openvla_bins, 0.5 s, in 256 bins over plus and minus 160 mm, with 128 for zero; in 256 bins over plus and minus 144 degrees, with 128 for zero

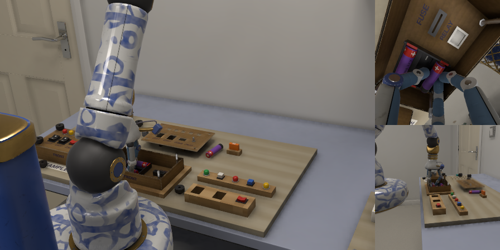R -164 120 1416, 4 92 39, -47 36 -81, 13, tips 0 -24 146, 8 7 146, -7 6 147. Base. Camera 766, -7 -90 -44

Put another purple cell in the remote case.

128 128 128 128 128 128 30 128 125 128 126 127 128 125 127 127 128 128 128
